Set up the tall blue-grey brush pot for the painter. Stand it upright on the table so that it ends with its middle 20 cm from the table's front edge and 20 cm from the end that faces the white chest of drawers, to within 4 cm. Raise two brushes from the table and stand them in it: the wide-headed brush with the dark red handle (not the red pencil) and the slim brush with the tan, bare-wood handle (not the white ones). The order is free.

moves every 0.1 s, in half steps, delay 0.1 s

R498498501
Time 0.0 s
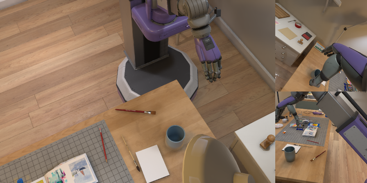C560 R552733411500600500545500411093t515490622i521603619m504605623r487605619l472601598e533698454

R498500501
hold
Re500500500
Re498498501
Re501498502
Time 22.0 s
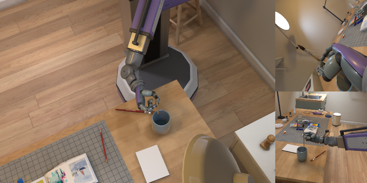C560 R507780394589487456456505410000t518539604i520554603m507533570r492528564l483531557e483776462

hold
R495518503500500507500
R490540503500500512500
R492560502501500509500
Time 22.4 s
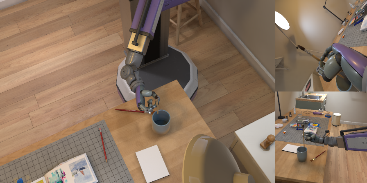C560 R506783395589490456456503410000t518539604i520554603m507533570r492528564l483531557e482779462

R497572502
R498572501
R498562501
R498546501
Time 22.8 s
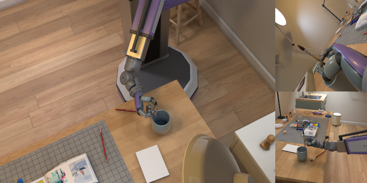C560 R505798395589492456456502410000t518539604i520554603m507533570r492528564l483531557e480791461

R501532502
R501516502
hold
hold
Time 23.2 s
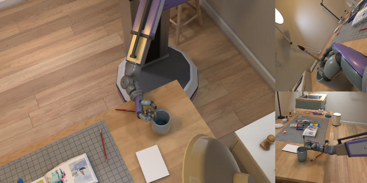C560 R505804395589493456456503410000t518539604i520554603m507533570r492528564l483531557e480795460

R500498500
Rt501515490i502488491
Rt501505497i501496498r500500499
R498498501t500499500i500501500r500500499
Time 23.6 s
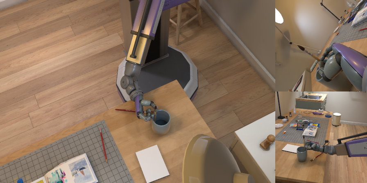C560 R505804395589493456456503410000t518539604i520554603m507533570r492528564l483531557e480795460

R497498502r499500500
Rt500499500r499500500
Rt500498500i499502501m500500502r500500501l500500502
Rt500494501i499506501m500501508r500500505l500500506
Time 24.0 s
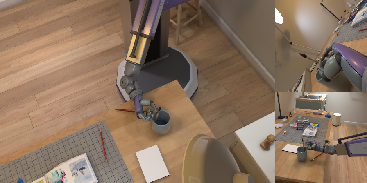C560 R505804395589493456456503410000t518538604i520555603m507533570r492528565l483531557e480795461

Rt499492501i498509502m500501511r500502509l500499507
Rt499490501i498510501m500501505r500501506l500501507
Rt500494501m500501506r500501505l500501504
Rt500498499m500501505r499501503l500501503
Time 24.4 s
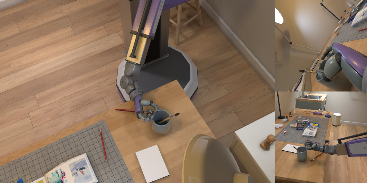C560 R505804395589493456456503410005t518529605i518565605m507534579r492529572l482531564e480795461

R497498502r499501503l500501502
R484494508499500503500m499501503r500501503l500501502
R473490514500500504500m499501503r500501503l500501502
R477490512504498514500l500501504
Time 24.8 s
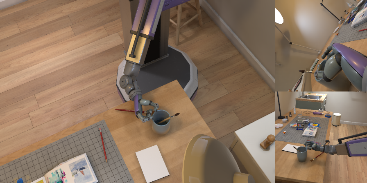C560 R502803396590494456456502410008t518528604i518567605m506535584r492530576l482532567e477794462

R489490504508494525500m500501502
R492490502511492533500m500501501l500500503
R493492504510492536500
R494494506510492536500
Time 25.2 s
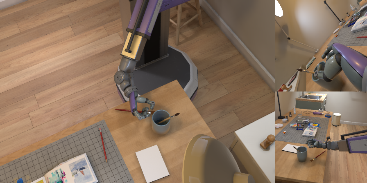C560 R500802398591514460460499408008t518528604i518567605m506536586r491531578l482532570e474784462

R496494505510492536500
R494494506512494535500
R492494507512494535500
R493496509510492536500
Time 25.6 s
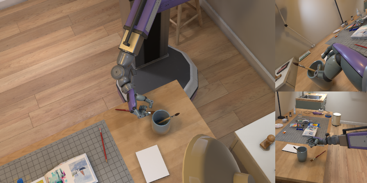C560 R498802399586540467465497406008t518528604i518567605m506536587r491531579l482532570e473773462

R493498509510492536500
R493500511512492535500
R491504517512492535500
R492510521509492534500
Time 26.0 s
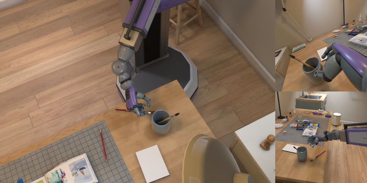C560 R496803402574563476472496404008t518528604i518567605m506536587r491531578l482532570e475764462

R490516527509492534500
R489528532512492535500
R491536536513492537500
R496540533510492536500
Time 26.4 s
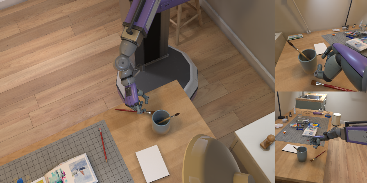C560 R493809408556581485478497402008t518528604i518567605m506536587r491531579l482532570e478761465

R499538526510494536500
R501532518512494535500
R503526512512492535500
R506520506512492535500
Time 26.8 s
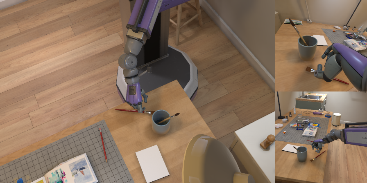C560 R492817413534594494484500401008t518528604i518567605m506536587r491531579l482532570e485761466

R507516503511492533500
R504510502508494528500
R503506501505496520500
hold
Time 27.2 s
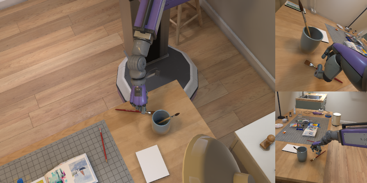C560 R492820414512599501488503401008t518528604i518567605m506536587r491531578l482532570e492760464

R500500500502500503500
hold
hold
hold
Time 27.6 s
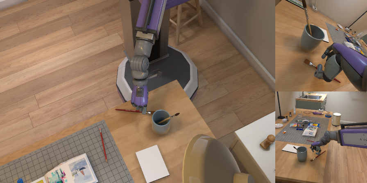C560 R492821414509600503489504401008t518528604i518567605m506536587r491531579l482532570e493760463

hold
R498516501
R496534500500498500500
R496548500
R498552501
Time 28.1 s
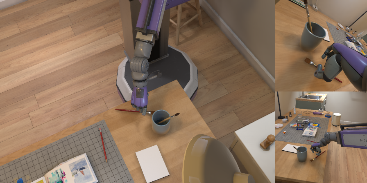C560 R492826414509600503490504401008t518528604i518567605m506536587r491531579l482532570e492765463

R498546501
R498536501
R498526501
R500520500t500502500i500498500
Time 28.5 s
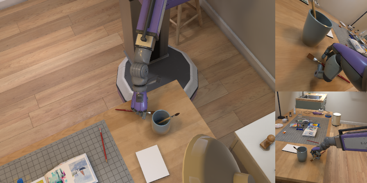C560 R491835414509600503490504401008t518528604i518567605m506536587r491531578l482532570e492773462

R500510500t500505500i501495499
R501506502
R501506502500498500500
Ri500497501
